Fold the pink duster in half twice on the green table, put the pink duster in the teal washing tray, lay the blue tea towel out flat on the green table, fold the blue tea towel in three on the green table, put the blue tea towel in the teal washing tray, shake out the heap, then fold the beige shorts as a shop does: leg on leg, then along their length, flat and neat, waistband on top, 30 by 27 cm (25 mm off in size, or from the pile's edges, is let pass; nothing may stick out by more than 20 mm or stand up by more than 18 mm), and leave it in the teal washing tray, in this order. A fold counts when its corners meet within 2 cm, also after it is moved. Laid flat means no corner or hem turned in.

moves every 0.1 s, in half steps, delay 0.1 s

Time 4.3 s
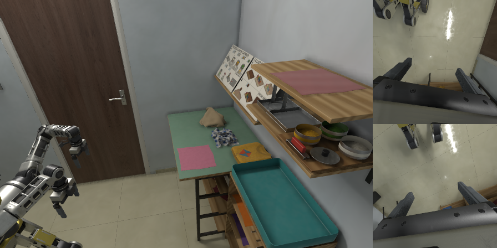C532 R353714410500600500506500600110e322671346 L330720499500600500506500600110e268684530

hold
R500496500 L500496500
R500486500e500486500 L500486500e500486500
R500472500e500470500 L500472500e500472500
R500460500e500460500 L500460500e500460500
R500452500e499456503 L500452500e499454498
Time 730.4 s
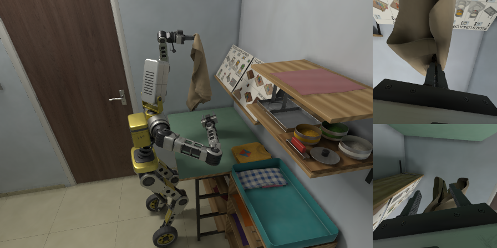C532 R532699595499504600405530498070e528693466 L514568617598509516485483597004e452625644

R494488551504496529500
R494490546503496527500
R495492539502498525500
R496494530502498519500
R496496521501498513500
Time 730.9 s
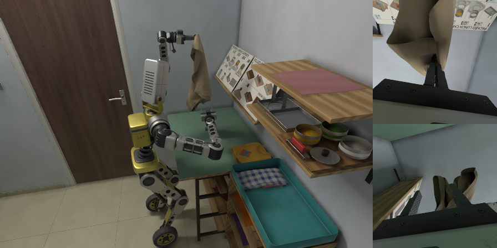C532 R530697607495501600400504495070e531694479 L514568617598509516485483597004e452625644

R498498512
R499498503501500502500
hold
hold
hold
hold
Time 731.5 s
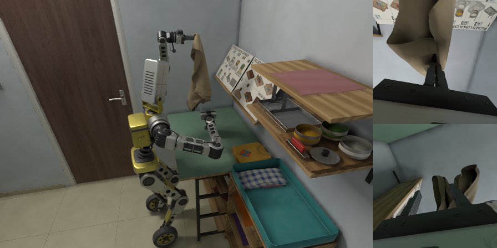C532 R530696609494500600400500494070e532695482 L514568617598509516485483597004e452625644

hold
R503498507500494500500
R505498515500486500500
R507496525500480500500
R507494532500476500500e495534548
R507492532500472500500e492536558
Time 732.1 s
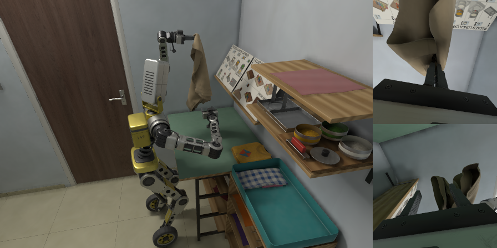C532 R531695613483500598402500483070e531698486 L514568617598509516485483597004e452625644

R509494531500472500500e491530565
R509494531500472500500e489520570
R508494529500474500500e488510573
R506496524500480500500e490502561
R504498514500486500500e494498542
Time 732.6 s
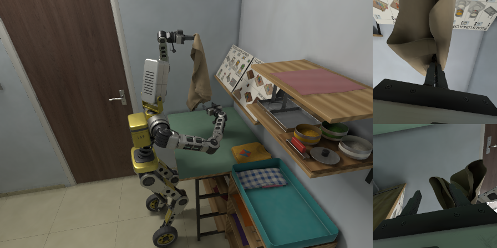C532 R533694622458500591409500458070e529705505 L514568617598509516485483597004e452625644

R501498506e498498520
hold
hold
hold
hold
hold
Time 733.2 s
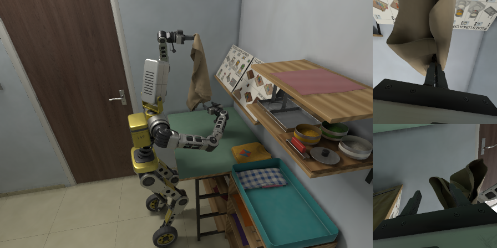C532 R534693623454500589411500454070e528705510 L514568617598509516485483597004e452625644

hold
hold
hold
hold
R502502495502502499500 L498498501502502499500
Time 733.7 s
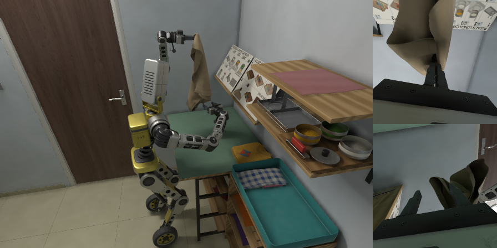C532 R534694623454500589411500454070e528705510 L514568617598509516485483597004e452625644

R502502490505504496500 L497496499502504499500
R502504488508506494500 L497494499501506497500
R501504487508508494500 L497494499499508498500
R500506485510510493500 L496494500500508500500
R500504485511510491500 L494492501500508500500
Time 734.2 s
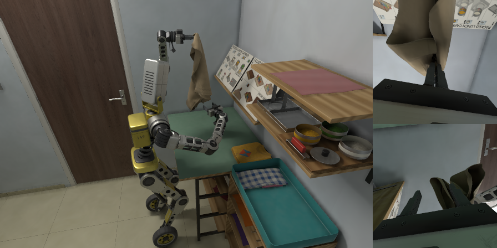C532 R534694620459497591409506459070e527708506 L513568617599509511490483598004e452626644

R498502486511510491500 L493490499502510499500
R498500486510510493500 L492490501502512499500
R496498486510510493500 L492492501499514498500
R495498485510508493500 L490492502499516498500
R494498485508508494500 L488490503500518500500
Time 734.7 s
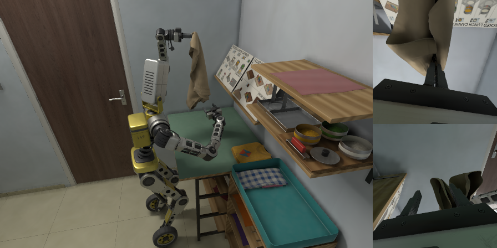C532 R533695616468490594406517470070e525714500 L511565617600509501501483599004e452626645

R494496485508508492500 L488488503500518500500
R492496486509508492500 L487488501501518497500
R490498487510508493500 L486488504501516497500
R488498488510508493500 L487488506500516500500
R488496488510510493500 L486488502500518500500
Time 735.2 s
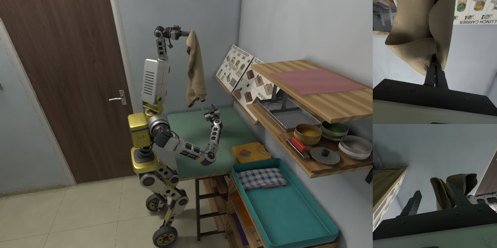C532 R531694613474484595406526479070e522720495 L508563618598508484517483597004e451627647

R487496490510510493500 L486490502500518500500
R488496492510508493500 L485490505499518498500
R488496492508508494500 L486490504499518498500
R486496493508508494500 L486490504500516500500
R484494494509510492500 L486490502500516500500
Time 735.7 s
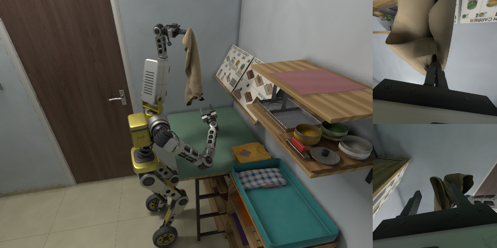C532 R528693610481477595406533490070e518726492 L504560619594509468533483593004e451627646

R483494496511510491500 L486490502499518498500
R483494496512510493500e482520499 L486490504500518500500
R485492496510510493500e482518499 L486490504500518500500
R482492495510510493500e478522501 L486490502499516498500
R482492495510508493500 L486492504499516498500
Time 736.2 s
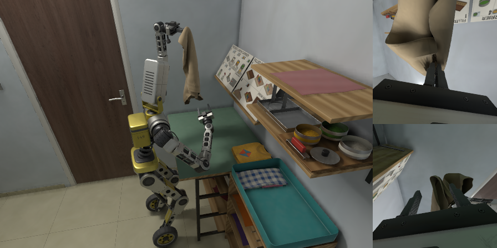C532 R524691609488469594409540502070e513731491 L500558620588509453548483586004e450625645

R482492495510508493500 L488492503500516500500
R485492496508508494500 L490494502500514500500
R488494497507506495500 L492494501500510500500
R490496498505504496500 L493496503500506500500
hold
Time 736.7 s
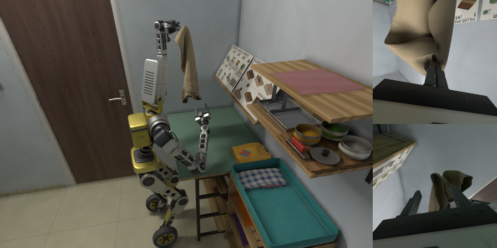C532 R519689608493462592411545512070e507736492 L497556621582509443558483580003e449623642

L500498500499502498500
R500500500
hold
hold
L497498499500500500500
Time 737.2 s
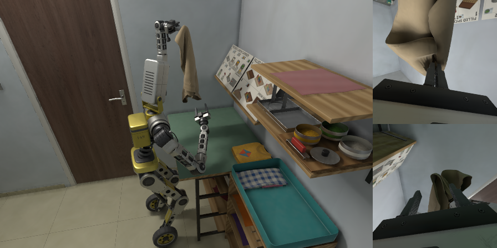C532 R519689607493461592412545512070e507737492 L497556621581508442559483579003e449623642

hold
hold
L502500499
hold
hold
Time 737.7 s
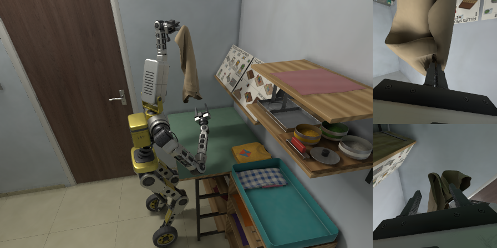C532 R519689607493461592412545512070e507737492 L497556621581509442559483579003e449622642

hold
hold
hold
hold
hold
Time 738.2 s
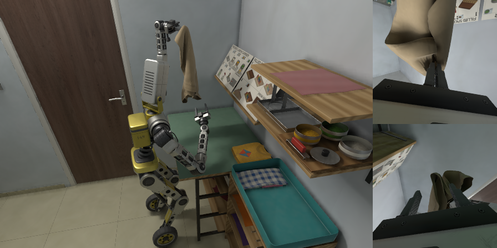C532 R519689607493461592412545512070e507737492 L497556621581509442559483579003e449622642

hold
hold
hold
hold
hold
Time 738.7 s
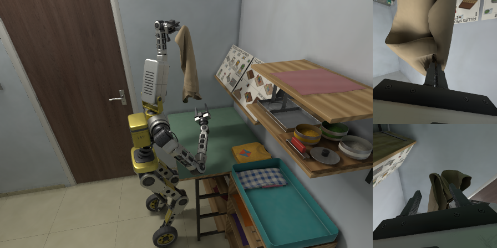C532 R519689607493461592412545512070e507737492 L497556621581509442559483579003e449622642

hold
hold
hold
hold
hold
hold
